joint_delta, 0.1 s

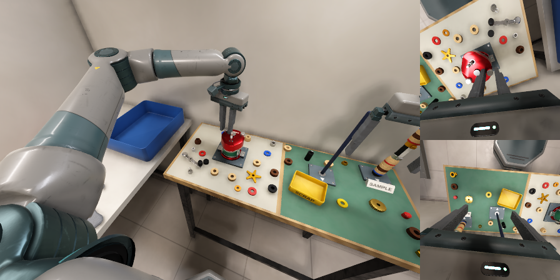R joints 101 44 -82 103 -78 103 -119, 585 -247 992, 0 0 -100, 0 100 0, 128. L joints 100 38 -95 98 98 -90 -132, 628 206 904, 0 0 -100, 19 98 0, 26. Torso joints 587. Base. Camera 131 37 1318, 66 33 -68, 44 -90 0

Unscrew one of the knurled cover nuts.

R499500500501499499500500 L489501514501492491177500 T501 B500500500
